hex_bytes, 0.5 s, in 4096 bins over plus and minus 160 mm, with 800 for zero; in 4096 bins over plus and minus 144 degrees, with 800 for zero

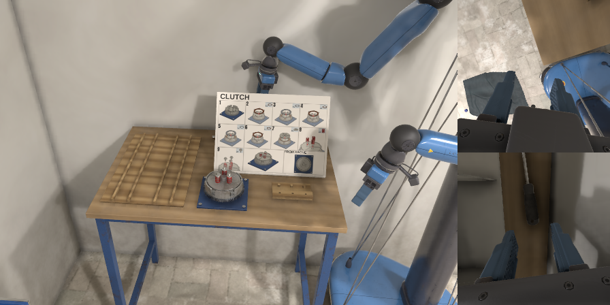R 136 727 1484, -15 99 9, -11 -10 99, 46. L 400 776 929, -34 94 4, 55 17 82, 50. Base. Camera 920, 1 56 83, 100 -1 0

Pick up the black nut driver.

790824B8E7BF79A81A83880080080080080080078C800800800
